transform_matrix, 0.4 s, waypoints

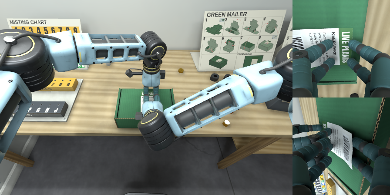R 435 -6 106, 74 5 -67, -67 -3 -74, 32, tips 19 -25 130, 19 23 130, -19 25 128, -19 -25 130. L 514 -5 98, 4 0 -100, 100 1 4, 24, tips 19 19 131, 19 -21 132, -19 -19 132, -19 19 131. Base. Head 2 52. Camera 128 2 555, 62 2 -79, 3 -100 0
right matrix: 0.056 -0.667 0.743 0.435 -0.998 -0.031 0.048 -0.006 -0.008 -0.744 -0.668 0.106; gripper: 0.032; thumb: 0.019 -0.025 0.130; index: 0.019 0.023 0.130; middle: -0.019 0.025 0.128; ring: -0.019 -0.025 0.130
left matrix: -0.011 0.999 0.039 0.514 1.000 0.011 -0.005 -0.005 -0.005 0.039 -0.999 0.098; gripper: 0.024; thumb: 0.019 0.019 0.131; index: 0.019 -0.021 0.132; middle: -0.019 -0.019 0.132; ring: -0.019 0.019 0.131
base: 0.000 0.000 0.000
head: 0.031 0.901

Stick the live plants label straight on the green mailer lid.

right matrix: 0.066 -0.663 0.746 0.434 -0.998 -0.044 0.050 -0.006 0.000 -0.748 -0.664 0.108; gripper: 0.067; thumb: 0.018 -0.041 0.131; index: 0.019 0.042 0.132; middle: -0.019 0.049 0.131; ring: -0.019 -0.039 0.131
left matrix: -0.006 0.998 0.068 0.512 1.000 0.007 -0.003 -0.005 -0.004 0.068 -0.998 0.089; gripper: 0.023; index: 0.019 -0.020 0.132; middle: -0.019 -0.022 0.131; ring: -0.019 0.020 0.131
